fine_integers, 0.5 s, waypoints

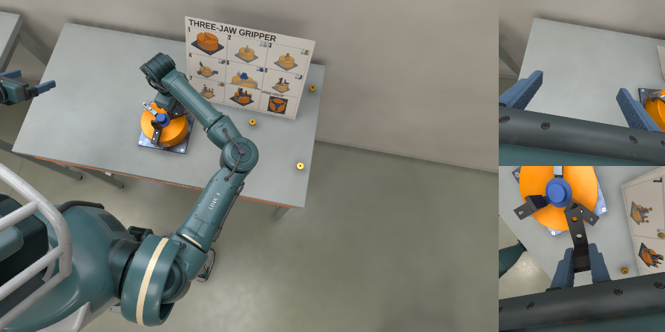R 521 -65 193, -1 0 -100, 99 -17 -1, 21. L 488 384 239, 74 -6 -67, -8 -100 0, 110. Base. Camera 150 -385 1079, 25 7 -97, 23 -97 -1
52076,-6452,19326,-23984,-20273,112,2111,48782,38433,23868,28365,-1146,12601,11000,0,0,0

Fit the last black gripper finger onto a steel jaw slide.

52506,4332,21293,-26647,-16619,145,0,48782,38430,23874,28355,-1152,12605,11000,3,-2,-1
